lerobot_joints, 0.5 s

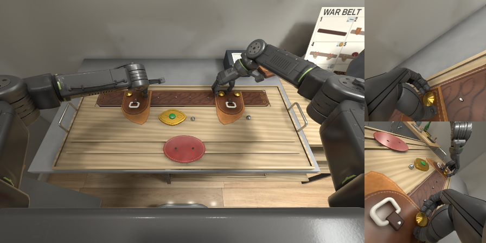R joints 74 31 -87 52 121 -70 -84, 592 -171 33, -1 0 -100, -9 100 0, 29, tips 13 18 104, 20 61 105, 5 59 105, -8 34 55, -17 33 50. L joints 77 36 -99 94 39 -71 93, 593 160 33, 1 -1 -100, -94 -35 -1, 29, tips 12 -18 104, 20 -60 105, 6 -60 105, -8 -34 55, -18 -33 50. Torso joints 796. Base. Head 0 58. Camera 125 0 552, 53 0 -85, 0 -100 0
{"right_j1.pos": 73.9, "right_j2.pos": 31.0, "right_j3.pos": -87.3, "right_j4.pos": 52.0, "right_j5.pos": 120.6, "right_j6.pos": -70.2, "right_j7.pos": -84.5, "right_grip.pos": 36, "right_thumb_x.pos": 12.9, "right_thumb_y.pos": 18.2, "right_thumb_z.pos": 104.1, "right_index_x.pos": 20.0, "right_index_y.pos": 61.0, "right_index_z.pos": 105.0, "right_middle_x.pos": 5.4, "right_middle_y.pos": 59.4, "right_middle_z.pos": 105.2, "right_ring_x.pos": -8.0, "right_ring_y.pos": 34.3, "right_ring_z.pos": 55.2, "right_little_x.pos": -17.5, "right_little_y.pos": 33.2, "right_little_z.pos": 49.9, "left_j1.pos": 77.1, "left_j2.pos": 36.1, "left_j3.pos": -98.5, "left_j4.pos": 93.9, "left_j5.pos": 38.7, "left_j6.pos": -71.5, "left_j7.pos": 92.6, "left_grip.pos": 36, "left_thumb_x.pos": 12.2, "left_thumb_y.pos": -18.3, "left_thumb_z.pos": 104.3, "left_index_x.pos": 20.2, "left_index_y.pos": -60.4, "left_index_z.pos": 105.0, "left_middle_x.pos": 5.6, "left_middle_y.pos": -59.9, "left_middle_z.pos": 105.2, "left_ring_x.pos": -8.3, "left_ring_y.pos": -34.1, "left_ring_z.pos": 55.5, "left_little_x.pos": -17.7, "left_little_y.pos": -33.2, "left_little_z.pos": 49.9, "t1.pos": 796.3, "forward.pos": 0.0, "left.pos": 0.0, "turn_left.pos": 0.0, "pan.pos": -0.1, "tilt.pos": 57.9}

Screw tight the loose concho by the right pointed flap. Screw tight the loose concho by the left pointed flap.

{"right_j1.pos": 74.5, "right_j2.pos": 33.4, "right_j3.pos": -89.4, "right_j4.pos": 56.3, "right_j5.pos": 121.3, "right_j6.pos": -65.5, "right_j7.pos": -80.2, "right_grip.pos": 26, "right_thumb_x.pos": 12.9, "right_thumb_y.pos": 21.4, "right_thumb_z.pos": 104.1, "right_index_x.pos": 20.0, "right_index_y.pos": 53.6, "right_index_z.pos": 105.0, "right_middle_x.pos": 5.0, "right_middle_y.pos": 57.7, "right_middle_z.pos": 105.0, "right_ring_x.pos": -8.0, "right_ring_y.pos": 34.3, "right_ring_z.pos": 55.2, "right_little_x.pos": -17.3, "right_little_y.pos": 33.2, "right_little_z.pos": 50.1, "left_j1.pos": 77.9, "left_j2.pos": 36.6, "left_j3.pos": -99.6, "left_j4.pos": 93.9, "left_j5.pos": 40.1, "left_j6.pos": -69.2, "left_j7.pos": 89.1, "left_grip.pos": 24, "left_thumb_x.pos": 12.3, "left_thumb_y.pos": -24.2, "left_thumb_z.pos": 104.3, "left_index_x.pos": 19.8, "left_index_y.pos": -55.1, "left_index_z.pos": 105.1, "left_middle_x.pos": 5.1, "left_middle_y.pos": -56.4, "left_middle_z.pos": 105.1, "left_ring_x.pos": -8.3, "left_ring_y.pos": -34.1, "left_ring_z.pos": 55.4, "left_little_x.pos": -17.4, "left_little_y.pos": -33.3, "left_little_z.pos": 50.1, "t1.pos": 795.2, "forward.pos": 0.0, "left.pos": 0.0, "turn_left.pos": 0.0, "pan.pos": -0.1, "tilt.pos": 57.9}
